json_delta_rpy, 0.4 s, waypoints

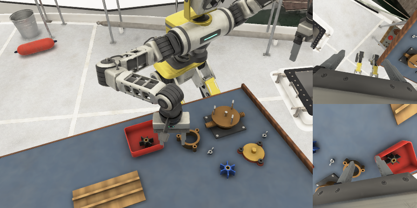R 416 -433 913, -1 0 -100, -59 -81 1, 60. L 459 132 1041, 0 0 -100, 0 -100 0, 110. Base. Camera 857 -721 1642, -61 34 -72, 55 83 -8

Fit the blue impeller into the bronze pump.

{"right": {"position": {"x": 132.1, "y": 84.1, "z": -1.7}, "rotation": {"roll": 0.3, "pitch": -0.5, "yaw": -27.4}}, "left": {"position": {"x": -0.1, "y": 0.0, "z": 0.0}}, "base": {"forward": -0.1, "left": 0.0, "turn_left": 0.0}}
